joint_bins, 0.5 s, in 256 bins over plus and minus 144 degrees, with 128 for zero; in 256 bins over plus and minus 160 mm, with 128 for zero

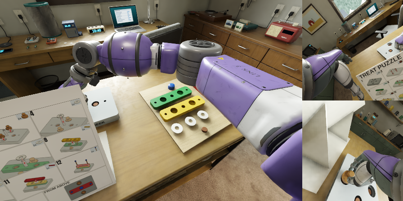R joints 114 19 -86 76 100 -57 -30, 563 62 85, 0 0 -100, 15 99 0, 16, tips 15 29 124, 23 61 125, 6 59 125, -10 43 56. L joints 143 82 -70 105 89 -95 23, 453 398 348, 0 0 -100, -100 0 0, 96, tips 15 12 123, 21 -106 124, 4 -106 125, -13 -107 122. Torso joints 359. Base. Head -27 45. Camera 178 -37 440, 62 -32 -71, -46 -89 0

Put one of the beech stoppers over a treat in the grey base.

127 128 128 127 128 128 127 3 128 128 128 128 128 128 128 128 128 128 128 128 128 128 128 128 128 128 128 255 128 128 128 128 128 128 128 128 128 128 128 128 128 128 128 128 128 128
